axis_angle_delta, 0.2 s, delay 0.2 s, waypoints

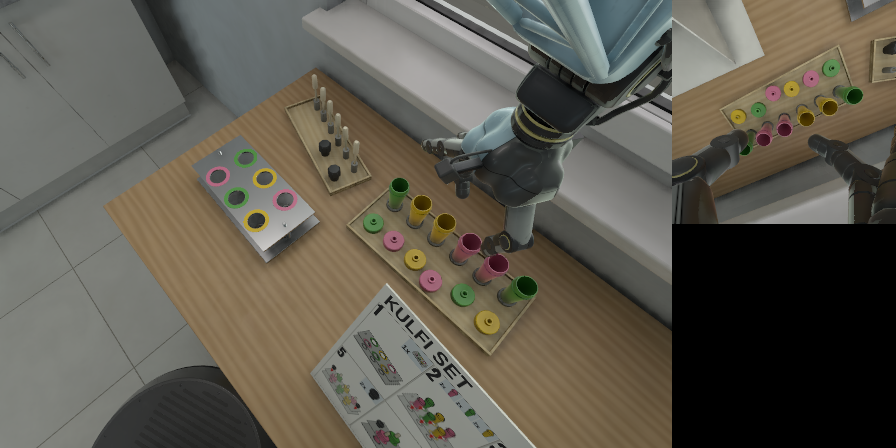R 722 -431 246, -1 1 -100, 78 63 0, 73, tips 0 -56 176, 30 125 157, 0 40 178, -30 125 157. Base. Camera 422 -352 689, 39 20 -90, 43 -90 -2

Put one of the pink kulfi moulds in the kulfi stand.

position: 1.8 -8.4 -9.0; rotation: -0.03 -0.05 -1.00 8.5; gripper: 5.5; thumb: 0.0 1.7 0.0; index: 0.0 0.0 0.0; middle: 0.0 -0.3 0.0; ring: 0.0 0.0 0.0
